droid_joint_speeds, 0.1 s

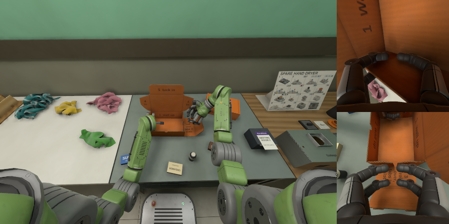R joints 10 12 48 50 152 156 119, 557 -139 100, -6 58 -81, 100 2 -5, 14, tips 18 -15 131, 18 15 130, -18 15 130, -18 -15 130. L joints -15 0 14 102 137 95 161, 591 130 28, 62 9 -78, -78 8 -61, 15, tips 18 15 131, 18 -16 131, -18 -15 131, -18 15 130. Torso joints 681. Base. Head 0 50. Camera 109 0 703, 65 0 -76, 0 -100 0

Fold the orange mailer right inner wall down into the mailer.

[0.29, -0.03, 0.43, -0.46, -0.40, 0.06, -0.40, 0.89, 0.000, 0.000, 0.000, 0.000, 0.000, 0.000, 0.000, 0.000, 0.000, 0.000, 0.000, 0.000, 0.00, 0.08, -0.16, 0.08, 0.00, 0.01, -0.01, 0.89, 0.000, 0.000, 0.000, 0.000, 0.000, 0.000, 0.000, 0.000, 0.000, 0.000, 0.000, 0.000, 0.003, 0.000, 0.000, 0.00, 0.00, 0.00]
